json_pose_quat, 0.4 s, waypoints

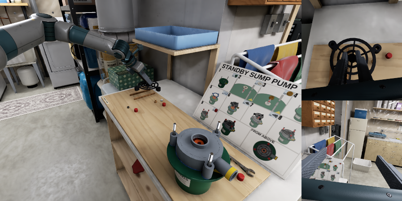R 520 -381 537, 98 19 -7, 18 -98 -3, 128. L 723 454 122, 60 8 -79, 13 -99 0, 20. Base. Camera 298 -293 491, 44 74 -50, 86 -51 -1
{"right": {"position": [0.520, -0.381, 0.537], "rotation": [0.075, -0.730, -0.057, -0.677], "gripper": 0.128}, "left": {"position": [0.723, 0.454, 0.122], "rotation": [0.022, -0.945, -0.063, -0.320], "gripper": 0.020}, "base": [0.000, 0.000, 0.000]}

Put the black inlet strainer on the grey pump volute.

{"left": {"position": [0.680, 0.297, 0.171], "rotation": [-0.022, -0.945, 0.065, -0.319], "gripper": 0.000}}
